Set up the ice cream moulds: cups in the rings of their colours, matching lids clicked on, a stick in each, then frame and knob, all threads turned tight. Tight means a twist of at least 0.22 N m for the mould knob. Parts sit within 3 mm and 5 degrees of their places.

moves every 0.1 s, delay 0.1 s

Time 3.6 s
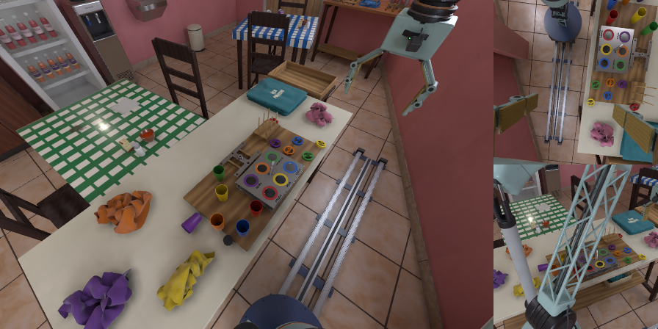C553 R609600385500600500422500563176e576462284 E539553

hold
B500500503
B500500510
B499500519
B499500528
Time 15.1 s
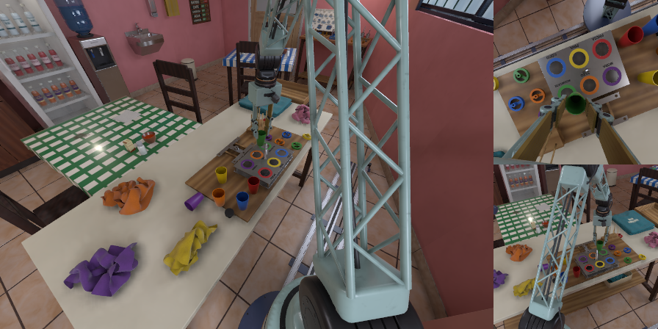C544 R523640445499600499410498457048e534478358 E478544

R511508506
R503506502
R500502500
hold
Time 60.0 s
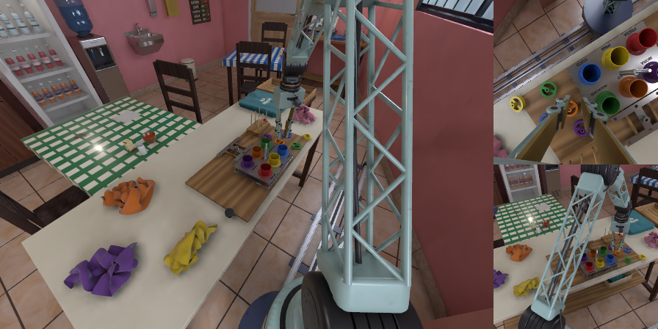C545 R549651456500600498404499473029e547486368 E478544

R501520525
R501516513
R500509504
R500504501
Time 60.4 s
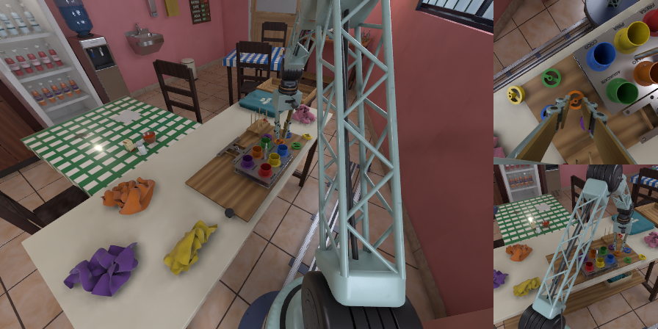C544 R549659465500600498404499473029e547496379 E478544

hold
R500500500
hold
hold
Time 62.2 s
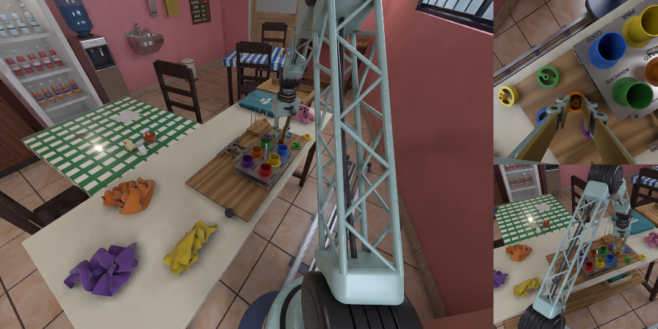C544 R549667466500600500404500473029e547500382 E478544

R500504500500500500477
R500503500
hold
hold
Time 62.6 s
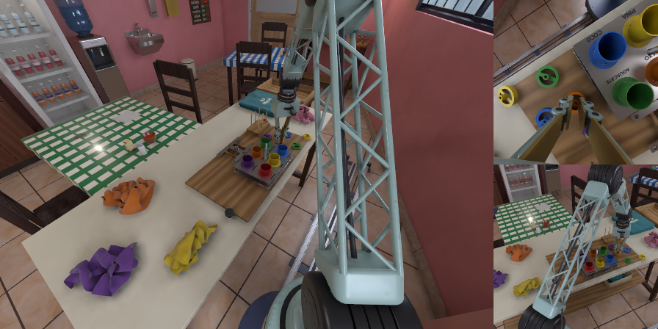C544 R549667466500600500404500473014e547500382 E478544

hold
R500499500
R500493500
R498481498
R495467496
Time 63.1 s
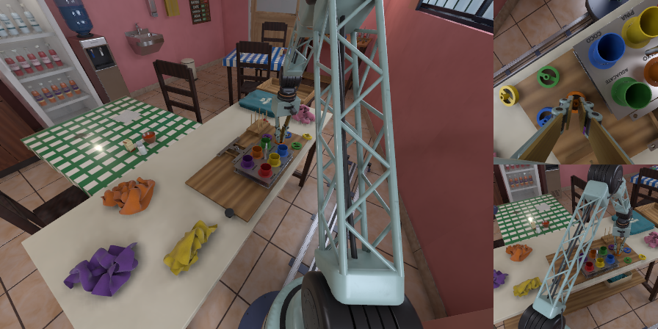C545 R549663465500600500404500473013e547497379 E478544

R489460490499500500500
R482461483498500500500
R475467477495500499500
R469474472492500498500
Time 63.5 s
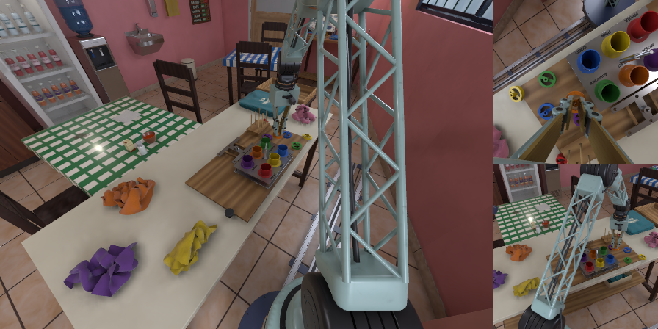C544 R541646459500600499404500473013e542486369 E478544

R466483469491500498500
R464488467491500498500
R463491467491500499500
R464493467490500499500
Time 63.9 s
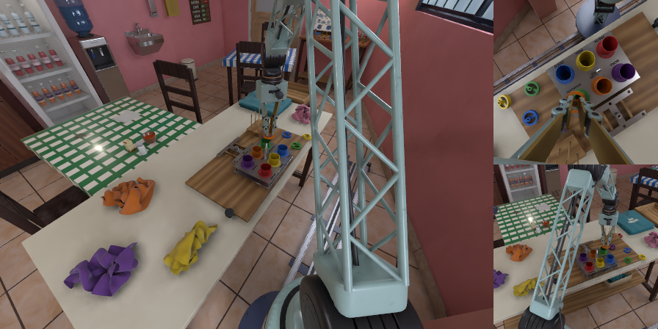C544 R526640444504599489404501473013e533481363 E478544

R467498469491500499500
R471505474
R481509483
R491511492
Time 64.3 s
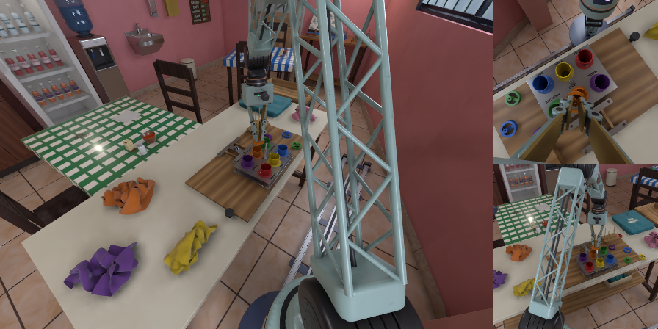C544 R514641433506598482404501473013e525481361 E478544

R497509498
hold
hold
hold
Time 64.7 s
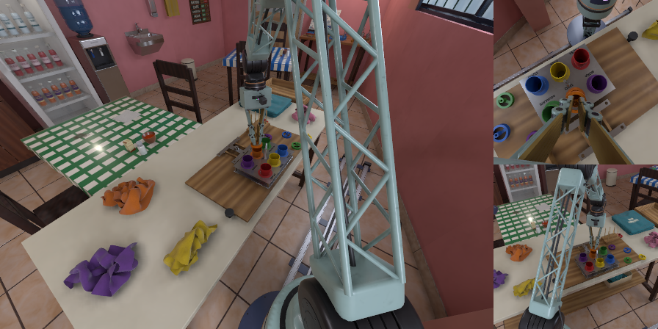C544 R513643433505598481404500473013e525482362 E478544

hold
R501505499
R501509498
R501509498
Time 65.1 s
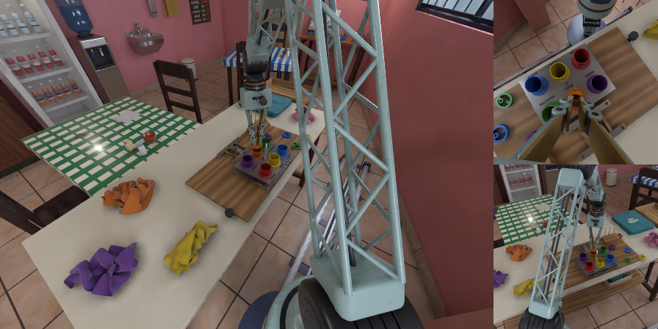C545 R513645432505598481404500473013e525483363 E478544

R500506498501500500500
R501503496502500500500
R502501493503500501500
R502500494507500502500
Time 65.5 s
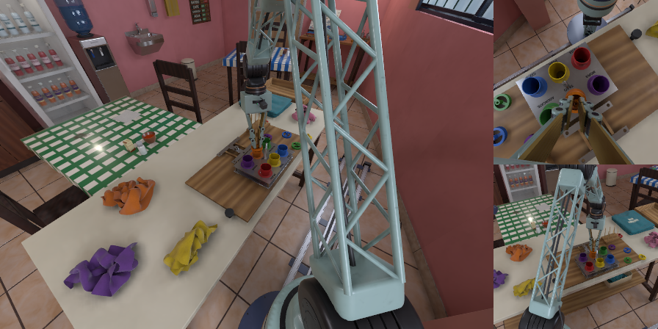C545 R514647431505599484404500473013e525481362 E478544

R501502495510500503500
R501502496511500503500
R501502498510500503500
R500503500
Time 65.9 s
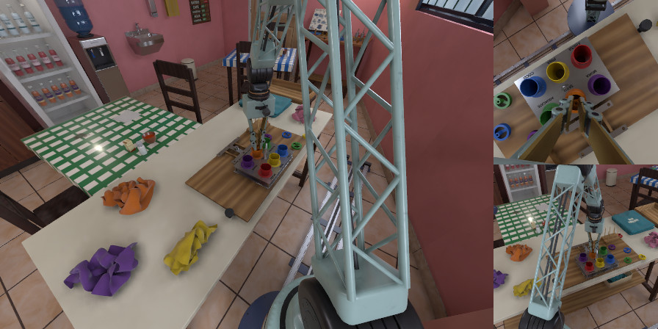C544 R514648429501600497404500473013e527476356 E478544

R500505501
R500510501
R500513500500500500500
R500514500
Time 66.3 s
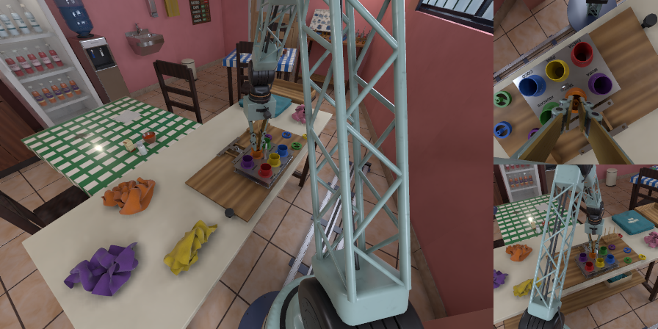C544 R514649430500600500404500473013e527475355 E478544

hold
hold
R500507500
R500501500500500500512
R500500500
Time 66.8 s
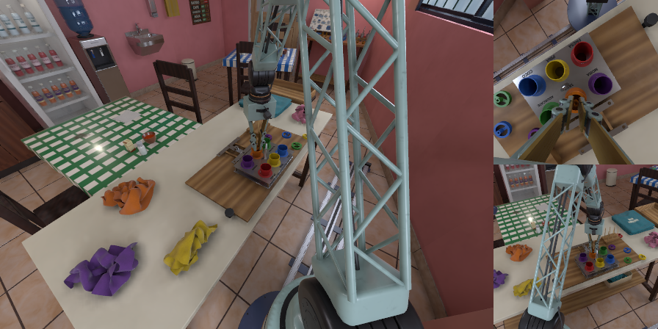C544 R514649429500600500404500473013e528475354 E478544

hold
hold
R500500500
R500493500
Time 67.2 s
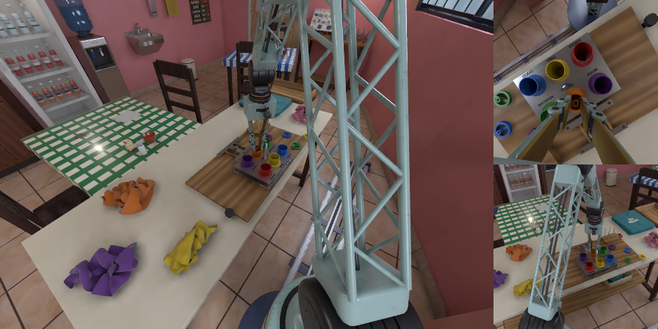C544 R514649429500600500404500473026e528475354 E478544

R501486503500500500504
R506482517
R512484533
R516494544
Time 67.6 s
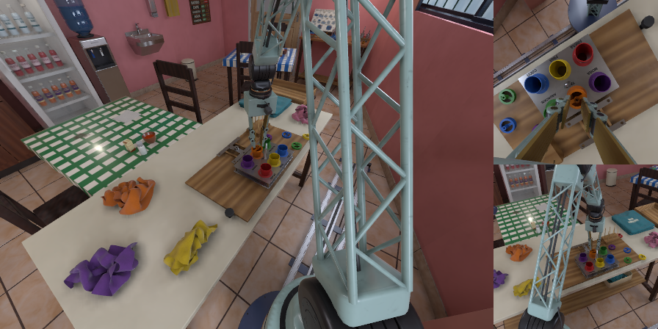C544 R515644433500600501404500473030e529473352 E478544

R518506549
R519514551
R518516550
R518518549
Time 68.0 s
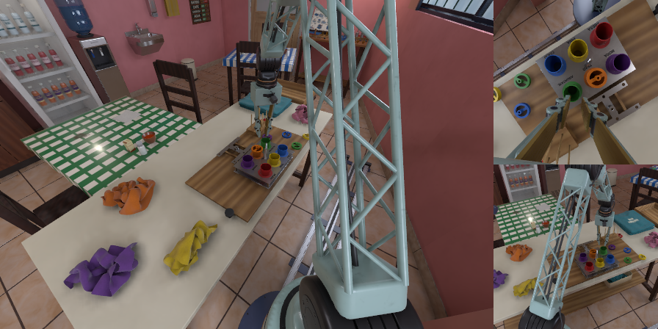C544 R524645456499600498404499473030e534487369 E478544

R517521547
R515523541
R512524532
R507520519
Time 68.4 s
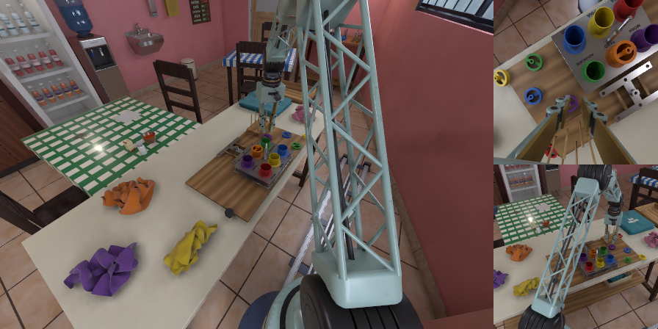C545 R531654474499600498404499473030e537501383 E478544

R502514508
R500507502
hold
hold
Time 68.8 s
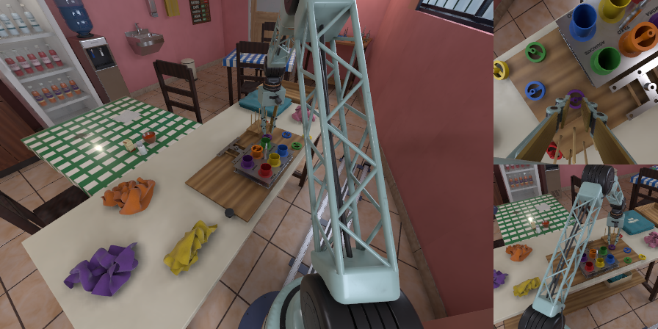C545 R532659478500600499404499473030e537503384 E478544

hold
hold
R500509500
R500517500
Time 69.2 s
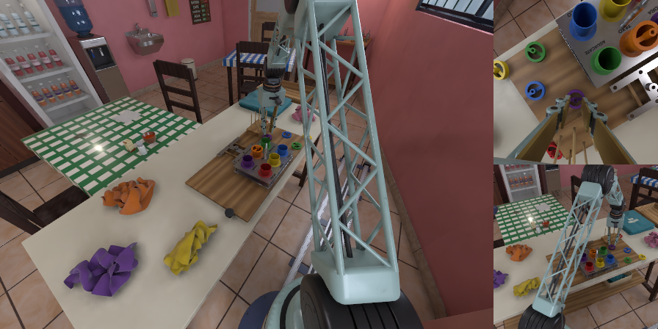C544 R532660478500600500404500473030e537504385 E478544

R500519501
R500514500
R500508500
hold
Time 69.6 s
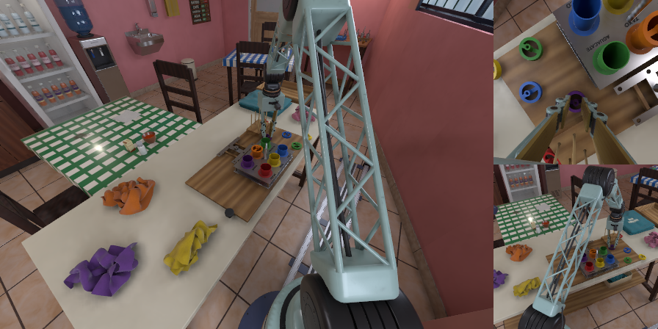C544 R532666478500600500404500473030e537507387 E478544

R500503500500500500490
R500503500500500500490
R500503500500500500490
hold
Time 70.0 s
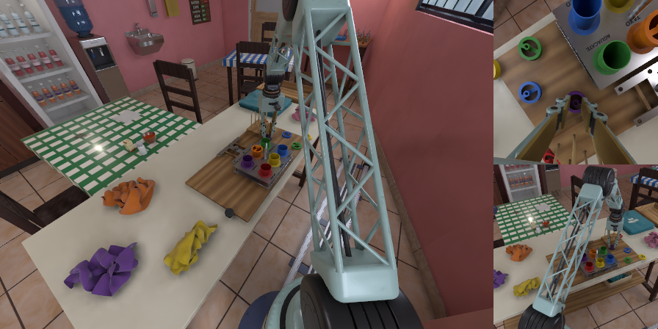C544 R532667478500600500404500473021e537507387 E478544

R500502500500500500490
R500502500500500500490
R500502500500500500486
hold
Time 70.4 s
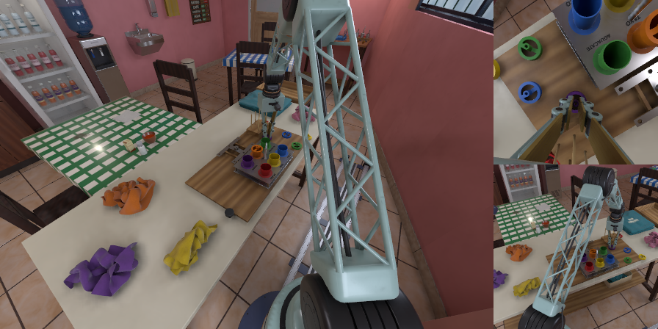C544 R532667478500600500404500473014e537507387 E478544

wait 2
R500497500
R500490500
R498477496
R495463489
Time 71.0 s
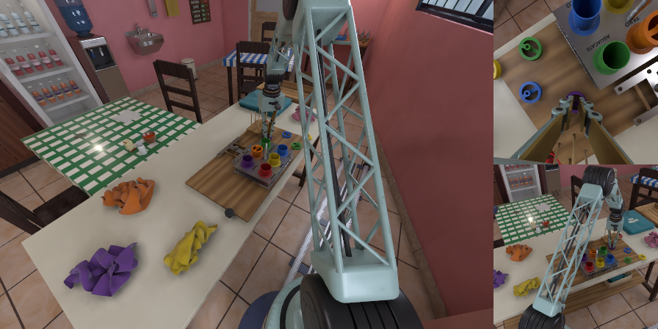C545 R532665478500600500404500473013e537506386 E478544

R490458478
R484462468498500499500
R480470461495500499500
R478477456492500498500
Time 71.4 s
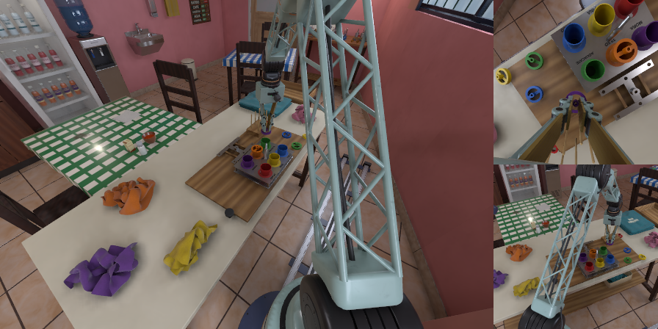C544 R526647467500600501404501473013e534489371 E478544

R478483453491500498500
R477487452492500499500
R476489452492500499500
R476490452492500499500
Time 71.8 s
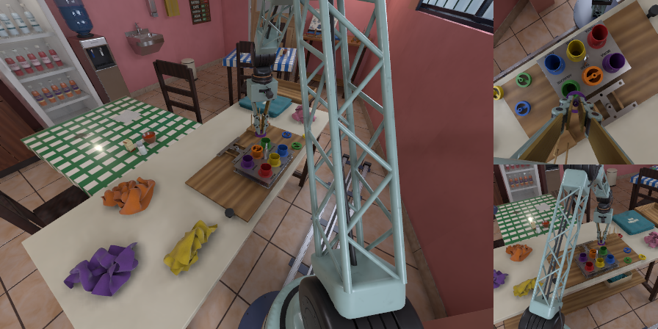C544 R516640446503600493404501473013e527480360 E478544

R476493451492500499500
R476496450492500499500
R477502455493500499500
R481511462
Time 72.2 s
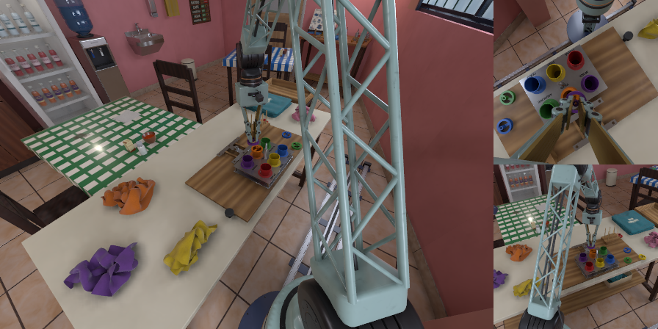C544 R506637425506599486404501473013e521474351 E478544

R487516474
R494516488
R499511497498501501500
hold
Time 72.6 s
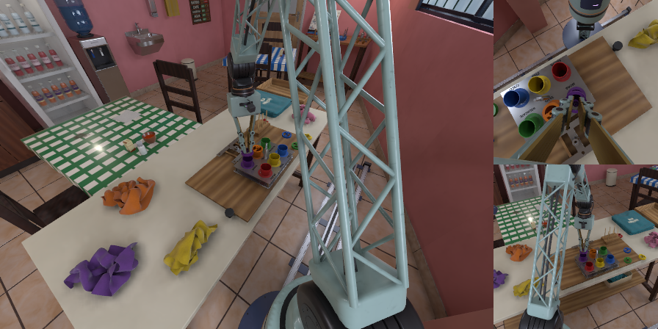C544 R501643415506598483404501473013e518475352 E478544

hold
hold
hold
R500505499
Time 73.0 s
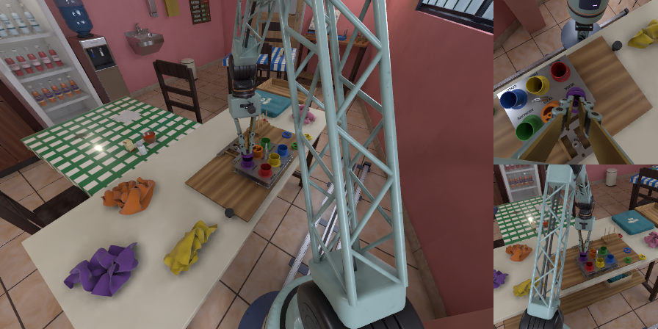C544 R501643415505598482404500473013e518475352 E478544

R500509498
R500510498
R501506498
R501503496501500501500
